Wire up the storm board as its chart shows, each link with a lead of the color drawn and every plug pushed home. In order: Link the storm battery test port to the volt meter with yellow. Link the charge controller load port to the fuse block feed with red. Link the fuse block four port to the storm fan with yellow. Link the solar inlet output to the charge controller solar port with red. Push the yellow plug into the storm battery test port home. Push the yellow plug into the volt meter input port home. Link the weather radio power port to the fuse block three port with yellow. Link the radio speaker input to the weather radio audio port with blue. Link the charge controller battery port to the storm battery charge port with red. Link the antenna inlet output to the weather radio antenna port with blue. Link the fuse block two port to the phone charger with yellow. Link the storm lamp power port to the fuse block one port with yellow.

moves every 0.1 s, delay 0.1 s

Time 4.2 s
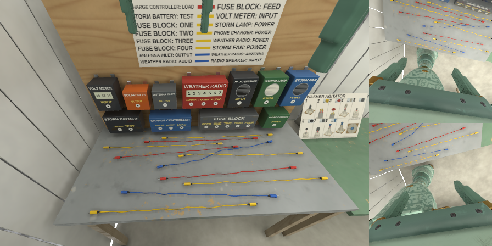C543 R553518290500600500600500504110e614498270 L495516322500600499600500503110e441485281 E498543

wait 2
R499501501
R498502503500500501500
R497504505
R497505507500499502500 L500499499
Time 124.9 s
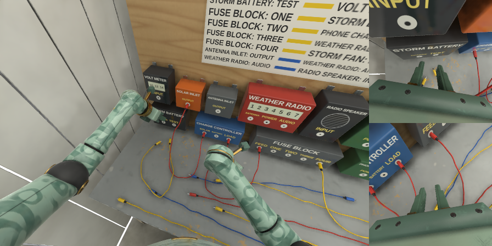C548 R551644323543582537565500424023e569617246 L473635377536582544579499438030e428595285 E500547

L507538490501491501503
L513530484500490501500
L517522482500489500500
L516514484500491500500
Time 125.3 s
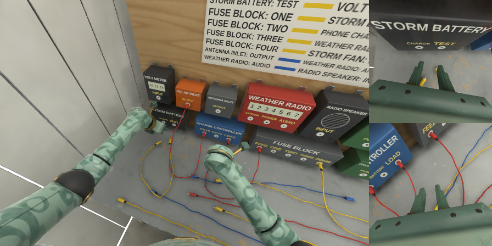C548 R550644323543582537565500424023e569617246 L476650373529582548586500449033e432601279 E500547

L511508488501494500500
L506503493501497500500
hold
hold
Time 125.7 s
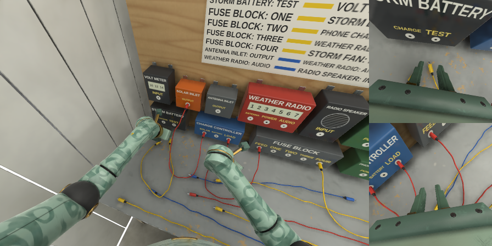C548 R550644323543582537565500424023e569617246 L481653369526582552590500456033e434604276 E500547

L500500500
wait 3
L501500500
hold
hold
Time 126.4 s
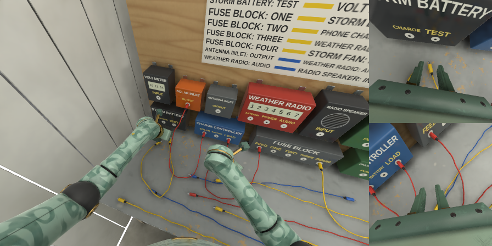C548 R550644323543582537565500424023e569617246 L481654369526582551590500456033e434604276 E500547

hold
L501505500
L502511500
L504519499499499500500
L504524499
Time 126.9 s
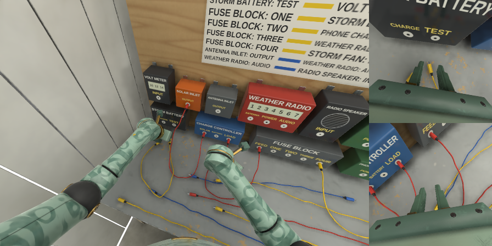C548 R550644323543582537565500424023e569617246 L481657369525582551590500456033e436604276 E500547

L504523499
L502519499
L501514499
L500510500
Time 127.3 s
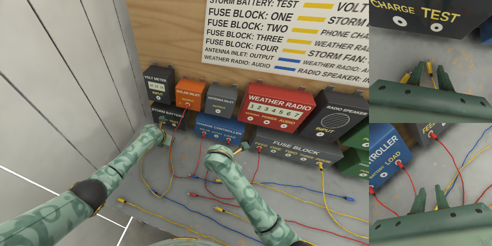C548 R550644323543582537565500424023e569617246 L483667369525582551590499456033e439603277 E500547

L500506500
L500503500
hold
hold
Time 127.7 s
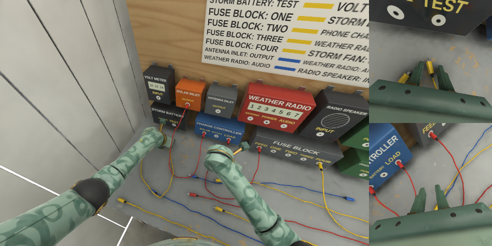C548 R550644323543582537565500424023e569617246 L483669369525582551590499457033e440603278 E500547

L500500499501500500467
hold
L500500500500500500500
hold
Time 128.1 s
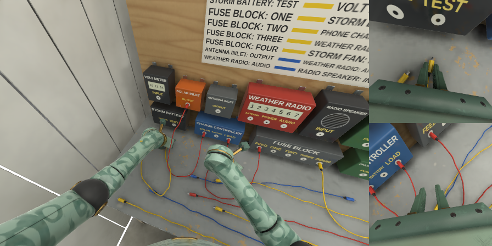C548 R550644323543582537565500424023e569617246 L483669369525582552590500457012e440603277 E500547

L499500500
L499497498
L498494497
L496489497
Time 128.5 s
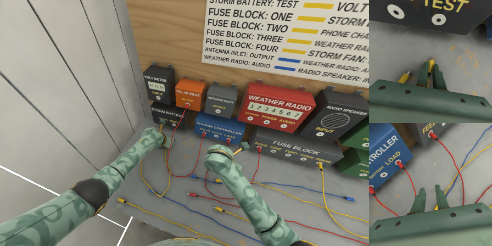C548 R550644323543582537565500424023e569617246 L483668368525582551590500456012e439604276 E500547

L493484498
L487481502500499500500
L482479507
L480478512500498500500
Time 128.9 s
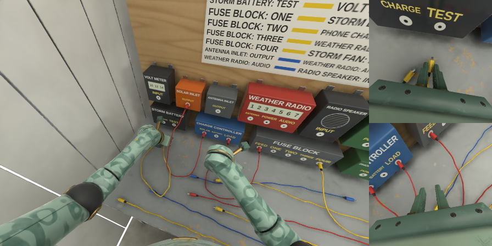C548 R550644323543582537565500424023e569617246 L478662368525582552590500457013e434604275 E500547

L481480515500496500500
L488484512500495500500
L494487508500494501500
L500491503500495501500
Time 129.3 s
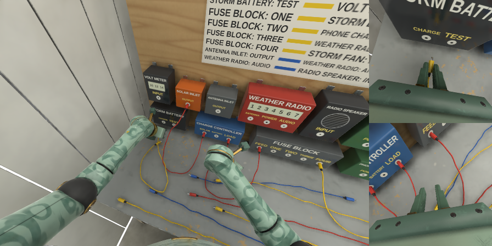C548 R550644323543582537565500424023e569617246 L472654374522582553593500463012e433602278 E500547

L505495500500496500500
L504498499
hold
hold
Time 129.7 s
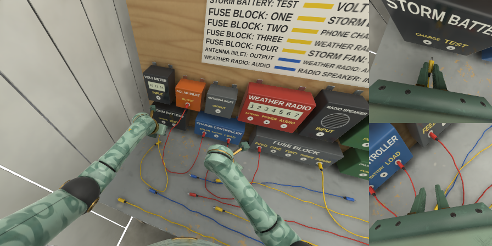C548 R550644323543582537565500424023e568617246 L473652374519582554594500467012e434602278 E500547

L505501500
L512501501499500501500
L521502502
L526503503498500501500
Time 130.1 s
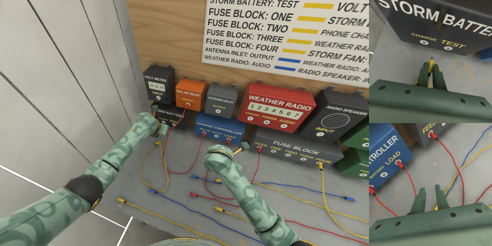C548 R550644323543582537565500424023e569617246 L477653375518583553594500467012e438601280 E500547

L524502505498500501500
L518501506
L511501508
L506500509
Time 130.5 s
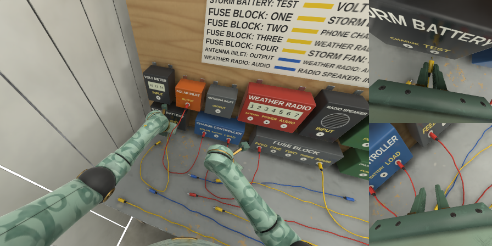C548 R550644323543582537565500424023e568617246 L485654378517584551594501467012e445597285 E500547

L504499509
L503498509
L504499509500500500500
L504500511
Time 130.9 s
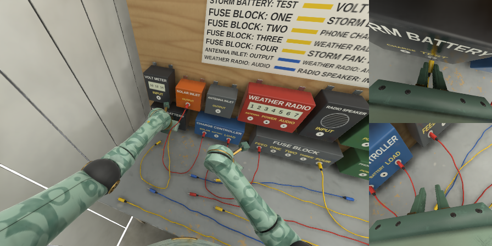C547 R551644323543582537565500424023e569617246 L487654381517584551594501467012e448594288 E500547

L504500510
L503500509
hold
hold
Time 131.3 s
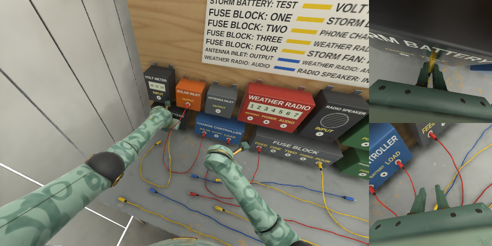C547 R551644323543582538565500424023e569617247 L487654383517585550594501467012e451590291 E500547

hold
hold
L502500503
L500500499
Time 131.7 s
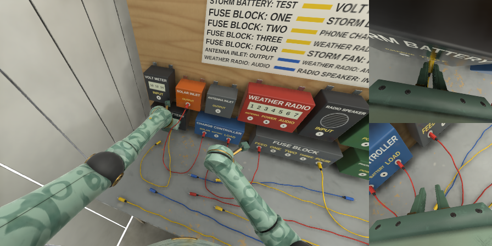C547 R551644323543582537565500424023e569617246 L487654382517585550594501467012e450591290 E500547

L500500498
hold
hold
hold
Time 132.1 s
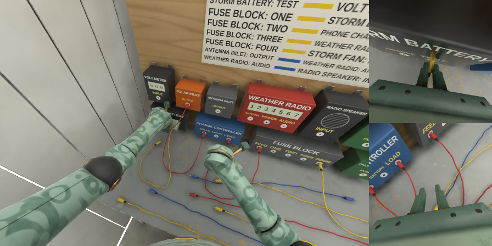C548 R550644323543582537565500424023e569617246 L487654381517584551594501467012e449592288 E500547

L500500498500501500512
hold
hold
L500500498
